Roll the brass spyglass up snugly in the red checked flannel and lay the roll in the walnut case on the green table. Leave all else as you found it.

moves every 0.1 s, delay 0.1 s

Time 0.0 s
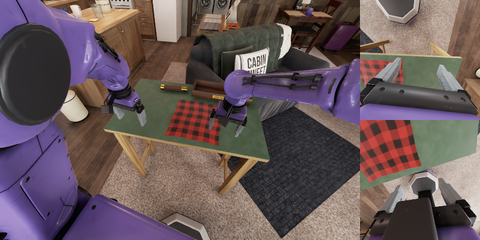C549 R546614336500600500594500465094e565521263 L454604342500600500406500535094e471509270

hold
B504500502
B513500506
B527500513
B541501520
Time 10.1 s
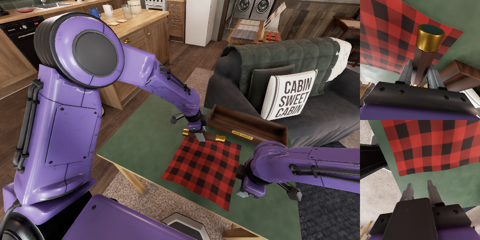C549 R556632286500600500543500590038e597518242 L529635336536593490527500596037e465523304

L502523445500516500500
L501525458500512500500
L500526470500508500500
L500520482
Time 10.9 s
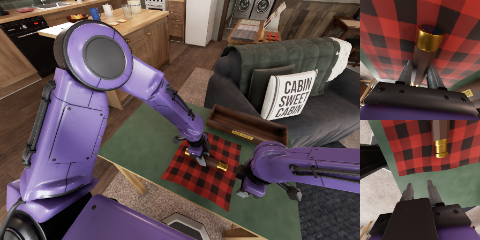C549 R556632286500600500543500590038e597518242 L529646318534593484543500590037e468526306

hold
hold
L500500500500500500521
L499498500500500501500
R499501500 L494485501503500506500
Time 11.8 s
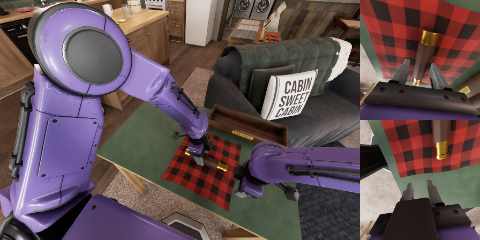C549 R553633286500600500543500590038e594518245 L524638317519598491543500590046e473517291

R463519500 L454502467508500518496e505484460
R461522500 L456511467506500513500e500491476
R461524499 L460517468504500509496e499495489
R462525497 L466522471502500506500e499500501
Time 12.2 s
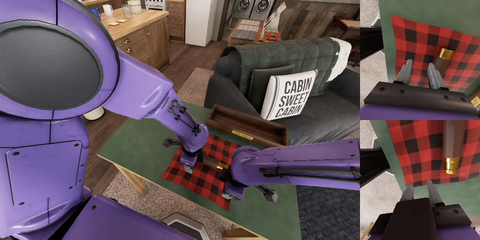C549 R542640286501600500543500590038e583519255 L510640306503600499543500590038e474513280

R465524496 L471524474e502503506
R475518497 L480518482
R486510498
L496503496
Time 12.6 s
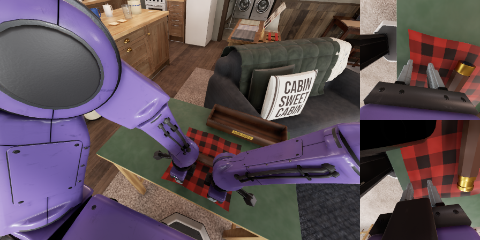C549 R533646285501600500543500590038e572521262 L503646300500600500543500590038e475514282

L500501498
hold
hold
R500506501 L499508499
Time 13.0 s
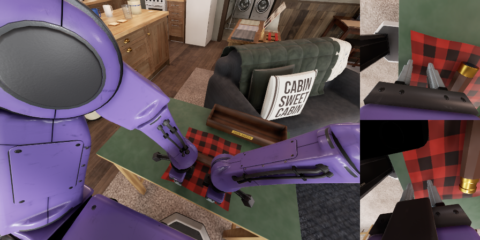C549 R532646285500600500543500590038e571521262 L502646299500600500543500590038e475514282

R500512501 L499514498
R500513500 L499514498
hold
hold
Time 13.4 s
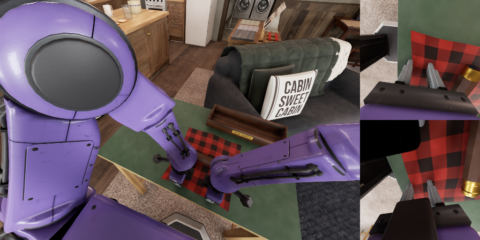C549 R532649285500600500543500590038e569522264 L502649299500600500543500590038e477516284

hold
hold
L500504500
R500504500 L500505500
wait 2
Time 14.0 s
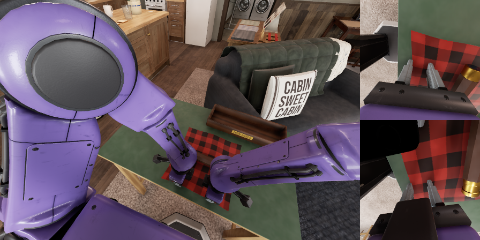C549 R532649285500600500543500590038e569522264 L502649299500600500543500590038e477516284

R500504501500500500490 L500505500500500500490
R500504501500500500490 L500505500500500500490
R500504501500500500490 L500505500500500500490
R501504501500500500490 L500505501500500500490
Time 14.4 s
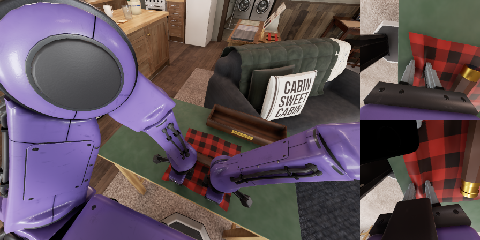C549 R532649285500600500543500590028e569522265 L502649299500600500543500590028e477516284

R501504501500500500490 L500505501500500500490
R501504501500500500491 L500505501500500500491
hold
hold
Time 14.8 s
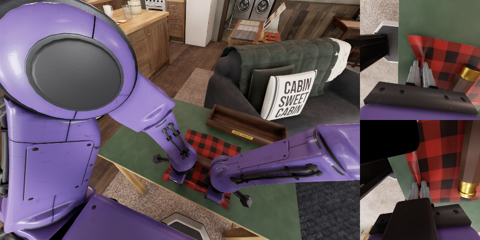C549 R532649285500600500543500590010e570522264 L502649299500600500543500590011e477516284

R501503501 L500504501
R501501501 L500502501
R501500501 L500501501
L500500500
R501498501500500500495 L500499500500500500495
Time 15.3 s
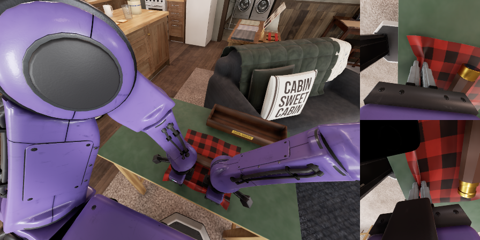C549 R532649285500600500543500590010e570522264 L502649299500600500543500590010e477516283

R501497501500500500495 L500497500500500500495
R500495501 L500495500
R500492500 L500494499
R500492500 L500493499
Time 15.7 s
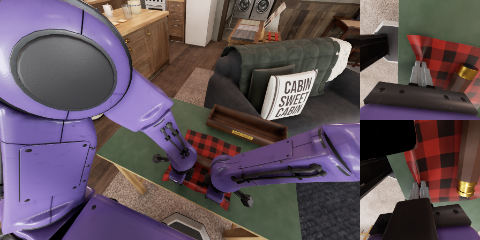C549 R532648285500600500543500590007e570522263 L502648299500600500543500590003e476515283

hold
hold
hold
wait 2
L499500500
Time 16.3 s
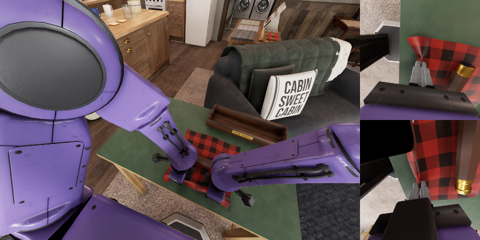C549 R532646285500600500543500590007e572521262 L502646299500600500543500590002e475514282

hold
L498501501
hold
hold
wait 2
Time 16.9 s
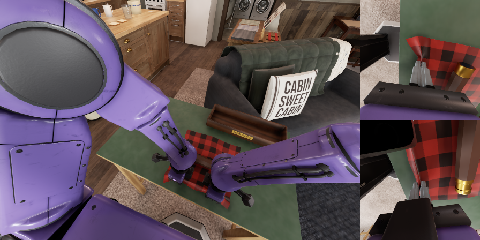C549 R532646285500600500543500590007e572521262 L502647299500600500543500590002e475514282

R495499489 L496498491
R492498481 L493496484
R492493480 L493491483
R496487489 L496486490499500500500
R503478506 L504478507
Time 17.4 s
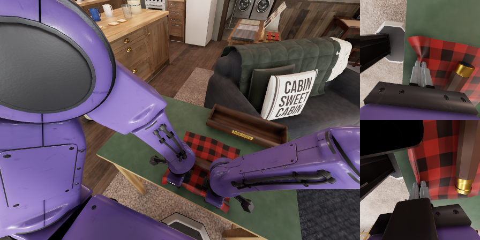C549 R530645281500600500543500590007e569518259 L500645295500600500543500590002e473512279

R511471522 L511471522
R517468535 L516468535500500500500
R520470541e537507493 L519469541
R522478545e530511501 L521477545
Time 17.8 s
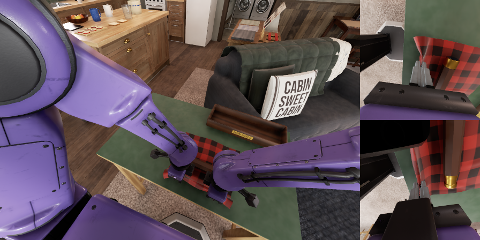C549 R533636287499600500543500590007e580518255 L503636301500600499543501590002e465510279

R523487547e523514508 L522487547
R523501547e515518516 L522502547
R521513545e508521521 L521514545
R518525538e503523525 L518526538
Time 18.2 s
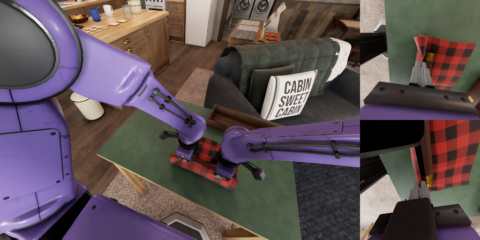C549 R540633302499600499543501590007e587524259 L510633316500600499543501590002e468513287

R515531530e499523525 L515532531
R510526520e498518519 L510527521
R506516512501500499511e499511511 L506517513501500500513
R504506508e500506505 L504507508
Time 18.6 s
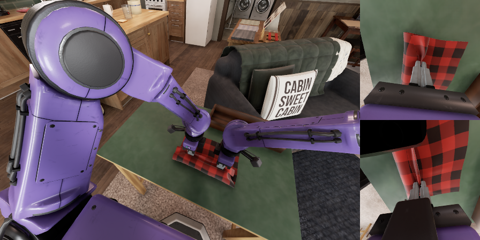C549 R545641311500600499543501590007e587530266 L515641325500600499543501590002e474520295

R503499506501499500507e501502501 L503500505501501500508
R500489501501497500500e503497495 L501489501501503500500
R498481497500494500504 L498480496500507500505
R495481490500488500500 L495479490500513499500
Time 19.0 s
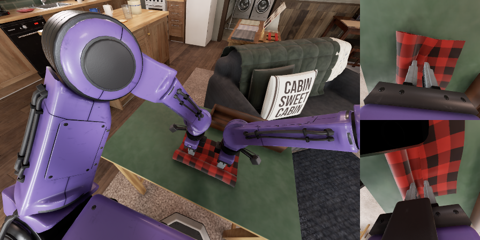C549 R546640313500600500542500591026e588530265 L516641327500600500545501590023e474520294

R494487485500482500504 L492486485500518499505
R492495482500477500500 L491494483500522500500
R492499482500475500504 L491500482500524500505
R492501482500475500500 L491501482500525500500
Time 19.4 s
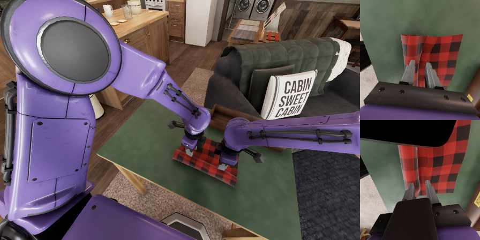C549 R544636309500600500523500597034e590528262 L514636323500600500561500579033e468517293

R492501481500475500504 L490502482500526500505
R491501480500475500500 L490501481500526500500
R492501482500476500500 L491501482500524500500
R494501487500482500500 L494501487500517500500
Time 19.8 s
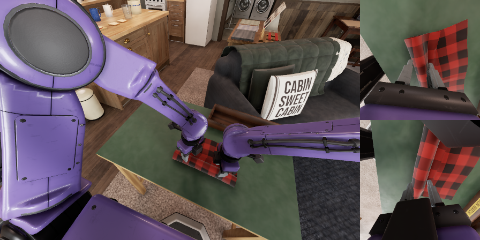C549 R541637302500600500496500600038e592529261 L510637317500600500581500559037e464515293

hold
hold
hold
hold
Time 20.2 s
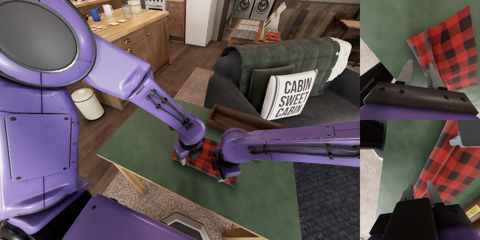C549 R540637300500600500484500599038e593529261 L509637315500600500587500549037e463515293

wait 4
R500508500e501506505 L501507500
R501514502 L501513502
R505514511 L506513511
R511509523 L511508523
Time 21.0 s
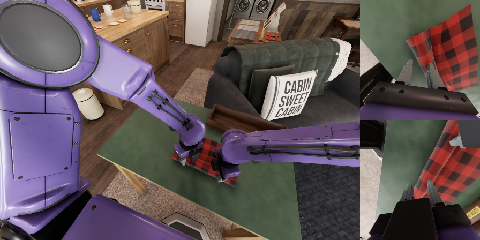C549 R540639300500600500484500599038e593531263 L510639315500600500587500550037e465516295

R515504531 L515503532e509513516
R518504537 L517503537
R519505538 L518504539
R519503537 L517502537
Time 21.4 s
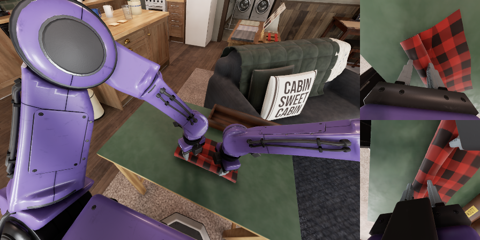C549 R544640310500600500484500599038e595535266 L514640324500600500587500550037e468521301

R515497528 L513496528
R509491517e505504499 L507490516
R496490490 L495489490
R484492466 L484492465
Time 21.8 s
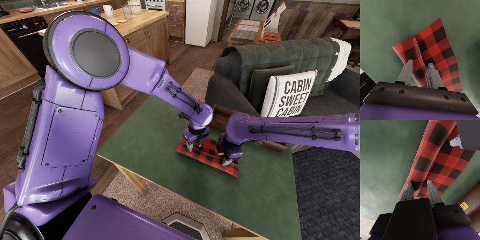C549 R548638317500600499484501599038e596536265 L518638332500600499587501550037e467522301

R482502461 L482502461
R488511476 L488511476
R501514502 L500514503
R511511522 L510511523
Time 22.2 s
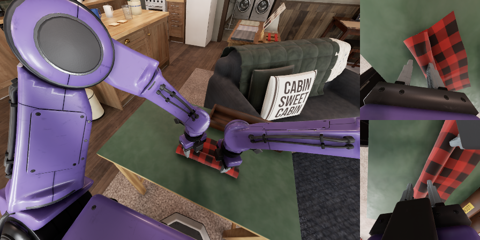C549 R544639309500600501484499599038e595534266 L514639323500600501587499549037e467519300

R516505533 L516505533
R518505536e506519511 L517504536
R519506538 L518505538
R519505537 L517503538
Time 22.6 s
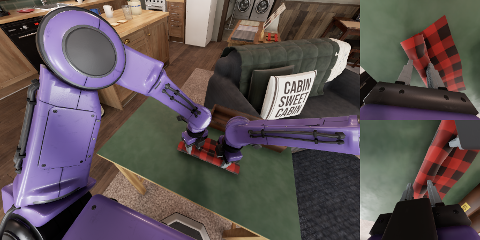C549 R548640318500600501484499599038e596538268 L518640332501600500587499549038e469524305

R515498529 L514497529
R508491516 L507491516
R495490489 L494489489
R483491465 L483490465
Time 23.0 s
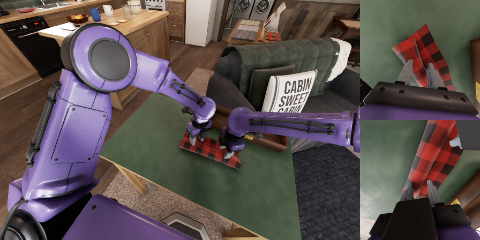C549 R552639325500600499484501599038e596539267 L521638339500600499587501549037e468526305

R482495461e500484488 L482494461
R488497473 L488497474
hold
hold
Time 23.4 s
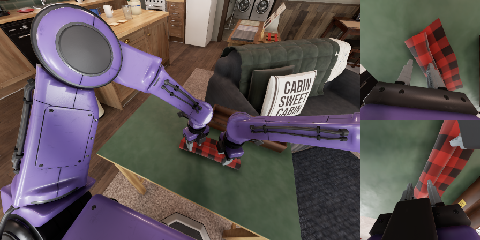C549 R547637316500600501484499599038e596535266 L517636330500600501587499549037e466521302

L500501501
hold
hold
hold
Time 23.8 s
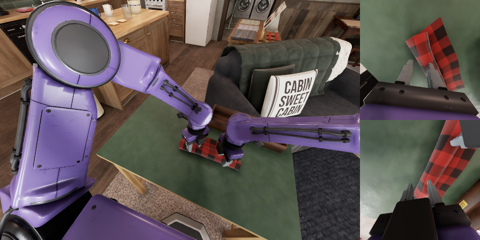C549 R547637315500600500484500599038e596535265 L517637330500600500587500549037e466521301

R502509505500496500500 L501509500500497500500
R505515510500494500500 L502516502500494500500
R509515519500494500500 L506516512500494500500
R512509527500496500500 L510510523
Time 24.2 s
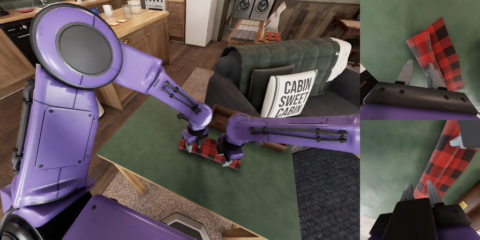C549 R548639317500600500480500598038e596538267 L517639330500600500585500552037e468523302

R515505534 L513505533
R515505538 L514505538
R516505540 L515505540
R515504538e497519513 L514504538
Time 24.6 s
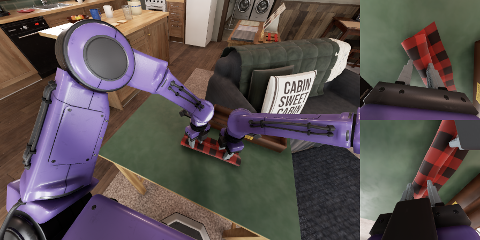C549 R552640327500600500477500597038e596543271 L521640340501600500584499554038e470528308

R512497529 L511497529
R507491516 L506491517
R497490490 L496489490
R486493465 L486492465
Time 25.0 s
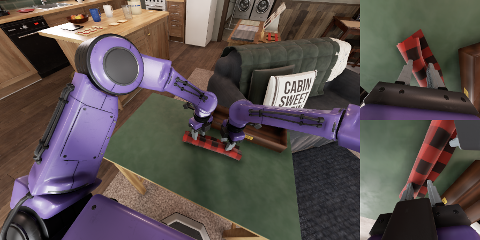C549 R555638334500600499477501597038e595544271 L524639347500600499584500554037e470530309

R484502461 L484502460
R490511475 L489511475
R501513502 L500514502
R509511523e500516510 L509511523
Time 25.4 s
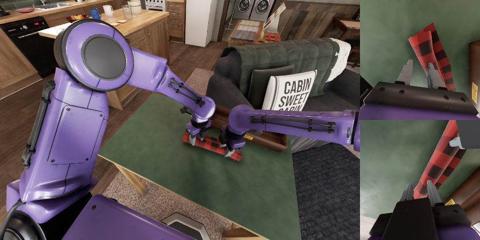C549 R552639326500600501477499597038e596541271 L521639338501600501584499554037e470527307

R514505534 L513505534
R516506537 L515505538
R517506539 L516505540
R517505539 L515505539
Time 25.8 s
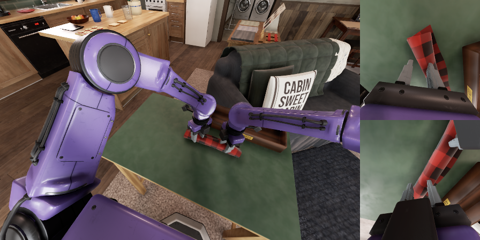C549 R555639335500600501477499597037e596546274 L524640348501600500584499554037e471533312

R513498530 L512498531
R507492516 L506491516
R495491488 L495490488
R485491464e509480484 L485491463e492472480
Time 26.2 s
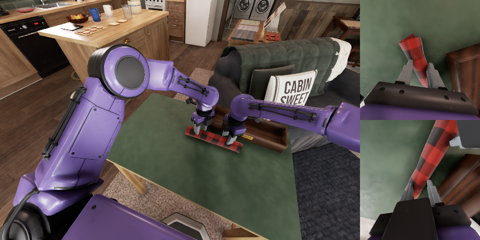C549 R558639342500600500477500597038e594548274 L527639355500600499584500554037e472535312

R484495460 L483495460
hold
R496500490 L496500490
hold
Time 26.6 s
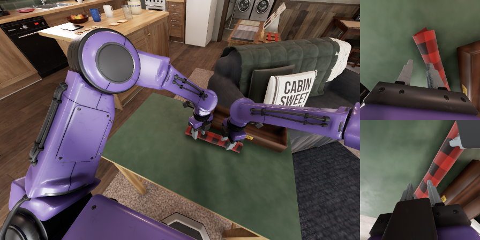C549 R555636333500600501477499597038e596543272 L523636346500600501584499554037e470529309

R500501501
hold
hold
hold
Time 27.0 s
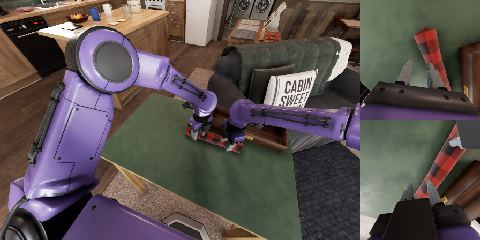C549 R554637332500600500477500597038e596543270 L523637345500600500584500554037e470528308

R500500500 L500500500
hold
R500499499 L500499499
hold
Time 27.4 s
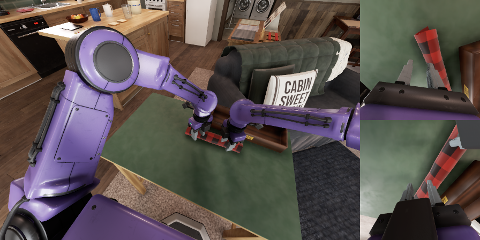C549 R554637332500600500477500597038e596543270 L523637345500600500584500554037e470528307

hold
hold
hold
R505501511 L504502511
